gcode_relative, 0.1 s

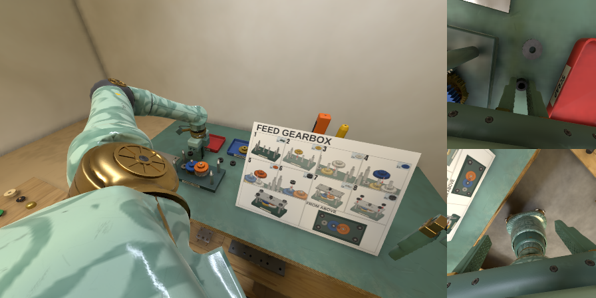R 411 -27 249, 0 0 -100, 0 -100 0, 110. L 310 640 14, 0 0 -100, 76 64 0, 19. Base. Head 62 39. Camera 131 76 524, 37 69 -63, 88 -47 0

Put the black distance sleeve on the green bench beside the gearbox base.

T2 G91 G1 X0.0 Y0.0 Z0.0 A0.0 B0.0 C0.0 S29.8
